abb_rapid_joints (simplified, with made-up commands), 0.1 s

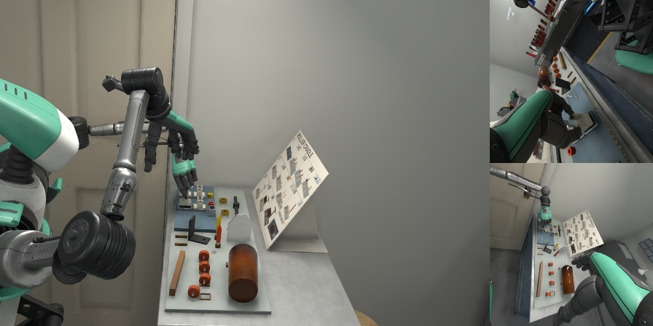R joints 134 45 -63 100 -69 97 -157, 405 -100 1235, 0 -1 -100, 71 71 -1, 96, tips 15 -12 123, 21 106 124, 4 106 125, -13 107 122, -28 104 102. L joints 115 74 -96 84 130 -80 -97, 538 352 943, 31 -5 -95, 17 99 0, 13, tips 16 -27 124, 15 -65 125, 7 -45 63, -10 -43 56, -22 -42 51. Torso joints 169. Base. Camera 260 -1162 1648, 28 89 -35, 96 -26 10
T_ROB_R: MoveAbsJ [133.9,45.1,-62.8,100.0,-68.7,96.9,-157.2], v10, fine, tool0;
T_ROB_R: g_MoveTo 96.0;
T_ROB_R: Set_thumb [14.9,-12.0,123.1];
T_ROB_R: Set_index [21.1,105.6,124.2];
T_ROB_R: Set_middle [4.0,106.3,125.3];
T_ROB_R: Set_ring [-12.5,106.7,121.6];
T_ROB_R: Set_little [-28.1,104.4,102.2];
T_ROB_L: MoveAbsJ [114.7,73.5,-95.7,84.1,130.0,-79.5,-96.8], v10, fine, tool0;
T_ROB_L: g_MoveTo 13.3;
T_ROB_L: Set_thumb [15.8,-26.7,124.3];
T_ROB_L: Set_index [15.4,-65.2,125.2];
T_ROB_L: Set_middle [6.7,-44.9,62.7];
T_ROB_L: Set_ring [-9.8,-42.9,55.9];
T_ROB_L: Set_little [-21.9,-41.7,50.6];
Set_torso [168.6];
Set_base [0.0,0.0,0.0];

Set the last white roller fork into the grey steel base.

T_ROB_L: MoveAbsJ [113.9,73.5,-95.8,83.9,130.4,-79.0,-96.9], v40, fine, tool0;
T_ROB_L: g_MoveTo 0.0;
T_ROB_L: Set_thumb [17.1,-39.6,121.2];
T_ROB_L: Set_index [17.1,-52.9,122.0];
T_ROB_L: Set_middle [6.7,-44.9,62.6];
T_ROB_L: Set_ring [-9.9,-43.1,55.9];
T_ROB_L: Set_little [-21.5,-41.7,50.5];
